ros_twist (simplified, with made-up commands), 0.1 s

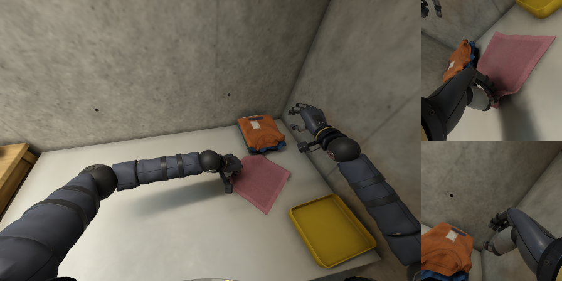R 616 -324 237, 69 11 -72, 71 12 70, 34, tips 15 23 124, 21 71 126, 4 71 125, -12 72 122, -28 74 110. L 484 -88 37, 12 3 -99, -46 89 -3, 7, tips 15 -35 124, 21 -58 125, 4 -56 126, -13 -52 121, -28 -54 109. Base. Head 0 49. Camera 129 0 668, 66 0 -75, 0 -100 0

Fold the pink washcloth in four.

right_twist: {linear: {x: 0.000, y: 0.000, z: 0.000}, angular: {x: 0.00, y: 0.00, z: 0.00}}
right_gripper: {position: 0.034}
right_thumb: {thumb_x: 0.000, thumb_y: 0.000, thumb_z: 0.000}
right_index: {index_x: 0.000, index_y: 0.000, index_z: 0.000}
right_middle: {middle_x: 0.000, middle_y: 0.000, middle_z: 0.000}
right_ring: {ring_x: 0.000, ring_y: 0.000, ring_z: 0.000}
right_little: {little_x: 0.000, little_y: 0.000, little_z: 0.000}
left_twist: {linear: {x: -0.007, y: 0.083, z: -0.001}, angular: {x: -0.01, y: 0.01, z: 0.07}}
left_gripper: {position: 0.005}
left_thumb: {thumb_x: 0.000, thumb_y: 0.000, thumb_z: 0.000}
left_index: {index_x: 0.000, index_y: 0.000, index_z: 0.000}
left_middle: {middle_x: 0.000, middle_y: 0.000, middle_z: 0.000}
left_ring: {ring_x: 0.000, ring_y: 0.000, ring_z: 0.000}
left_little: {little_x: 0.000, little_y: 0.000, little_z: 0.000}
cmd_vel: {linear: {x: 0.000, y: 0.000}, angular: {z: 0.00}}
head: {pan: 0.00, tilt: 0.00}
